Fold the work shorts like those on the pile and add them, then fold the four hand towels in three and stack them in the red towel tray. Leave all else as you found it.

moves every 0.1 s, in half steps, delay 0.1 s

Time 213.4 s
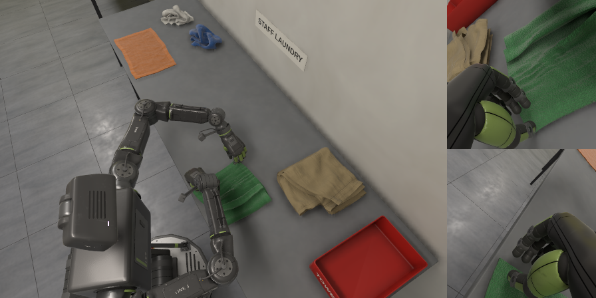C558 R457779380500600500440500580017t515531624i521563625m504563625r488564622l472566609e488730288 L498779413502600498434503575017t515469625i521437625m504437626r487437622l472435609e409726441

R504514497 L499514496
R506524499 L501522494
R508528499 L503526494498500500500
R506524499500498500500 L503524494
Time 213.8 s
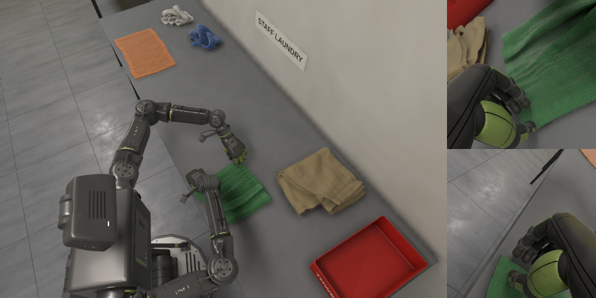C558 R458783380500600500440500580017t515531624i521563625m504563625r488564622l472566609e488733288 L499783412502600498434503575017t515469625i521437625m504437626r487437622l472435609e410728441

R504516497 L501518494
R502508498
L498500498
hold
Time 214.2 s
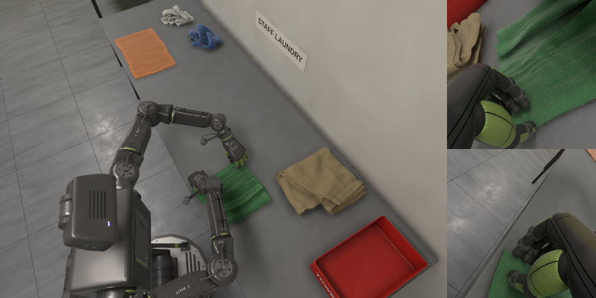C558 R459786380500600500440500580017t515531624i521563625m504563625r488564622l472566609e487735288 L499786411502600497434504575017t515469625i521437625m504437626r487437622l472435609e411729441

hold
hold
R498500498 L498500498
R498502498 L500502498
R498504498 L500504498
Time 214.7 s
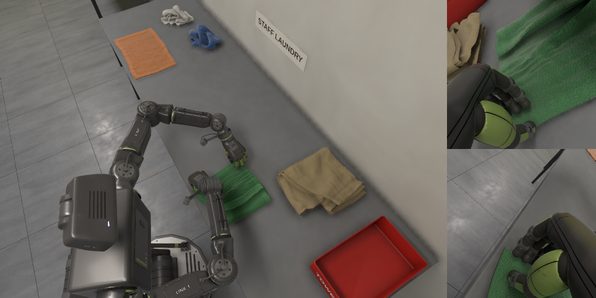C558 R459787380500600500440500580017t515531624i521563625m504563625r488564622l472566609e487735288 L499787412502600497434504575017t515469625i521437625m504437626r487437622l472435609e411729441

R498506498 L497504496
R498506498 L497504496
R499506496 L498506498
hold
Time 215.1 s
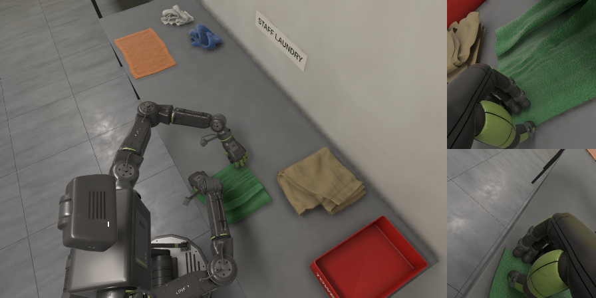C558 R459787380500600500440500580017t515531624i521562625m504563625r488564622l472566609e487736288 L499788411502600497434504575017t515469624i521437625m504437625r487437622l472435609e411729441

Lt500501500
hold
Rt501500501i500501501
hold
Lm500500499
Rt501506500i500495500m500496500r500494500l500495500 Lt500496500i500504500m500505499r500505500l500505500
Rt500506500i500494500 L500504498500500502500m500505500
Rt500507499m500495500r500494500l500494500 L499504496t500496500i500504500r500505500l500505500
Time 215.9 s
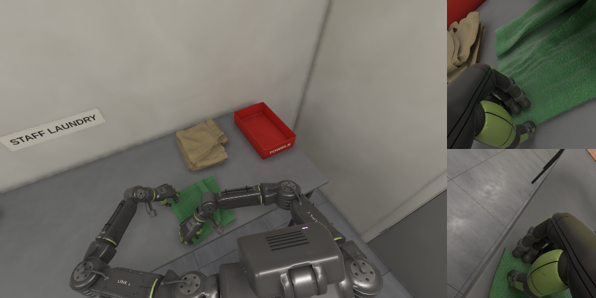C550 R459740324500600500417500445016t515531625i521562626m504562625r488563622l472565609e553688346 L430740366503600502421504439016t515469624i521438625m504438625r487438622l472436609e395682280

R504504501t500506499i500494499m500495500r500494500l500494500 L504504501t500496500i500504500m500504500r500505500l500505500
Rt500506499i500493499m500495500r500494500l500494500 Lt500496500i500504500m500505500r500505500l500505500
R504506501m500495500r500494499l500494500 L504504499t500495500i500505500r500505500l500505500
R506506501t500506500i500494500m500495500r500494499l500494500 Lt500495500i500505500m500505500r500506500l500505500
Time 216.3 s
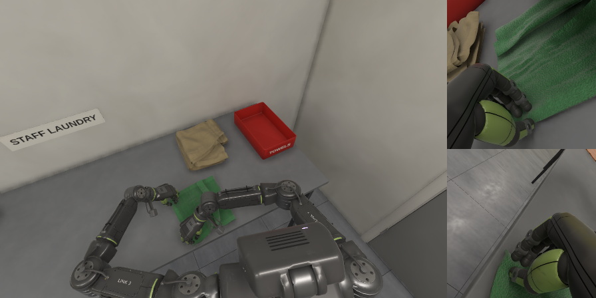C550 R459740324500600500417500445004t515537625i521555626m504556625r487553622l472556609e553688346 L430740366503600502421503439006t515465625i521443625m504444625r487446622l472443609e395682280

Rt500502500i500499500m500495500r500494500l500494500 L504506499t500494500i500506500m500505500r500505500l500505500
Ri500499499m500494500 L504506499t500498499i500507499m500506499r500505500l500505500
R504504501i500500499m500494499 Li500508498m500507499l501504500
Rt501509498i500495499m500498499 L502506498t500493498i499504499m500503499
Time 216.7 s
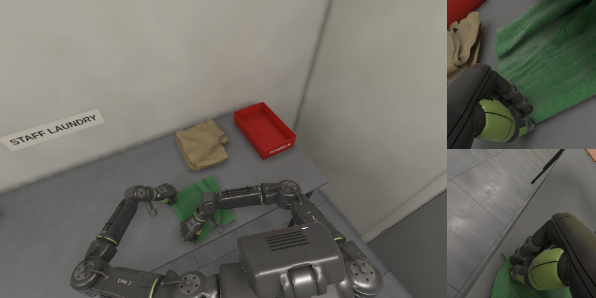C550 R460740324500600500417500445000t514538625i521550626m504551626r487547622l472550610e553688347 L431740366503600502421503439003t515465626i522447626m504447626r487452622l472449609e395682280

R504506499t502521492i499489496m501496497 Lt501480495i499508497m501504498
Rt504532485i498484492m501493495 L502504498t502469488i498514494m501506496
Rt504534483i497483492m501491495 Lt504462482i498519491m501509495
R502504500t506530484
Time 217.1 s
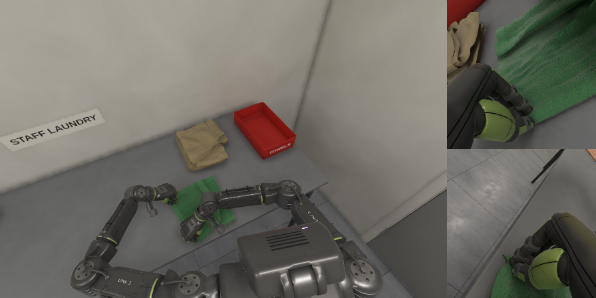C550 R460740324500600500417500445000t513544623i522549625m504549624r487547622l472549609e553688347 L431740366503600502421503439000t515461625i522447626m504449625r487453622l473451609e395682280

Rt506528485 Lt505474486
Rt506528485 L504504497
hold
hold
R504498499 L504496499
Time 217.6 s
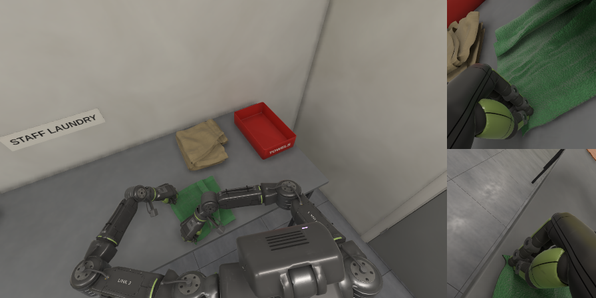C550 R460740325500600500417500445000t513546623i523548625m504550625r487547622l472549609e553689347 L430741366503600502421503439000t514452622i521449626m504451624r487453622l473451609e395682280

R504490499 L504488499
R506478501 L506476499
R506466501 L508466500i498519491
R508462498 L508460500
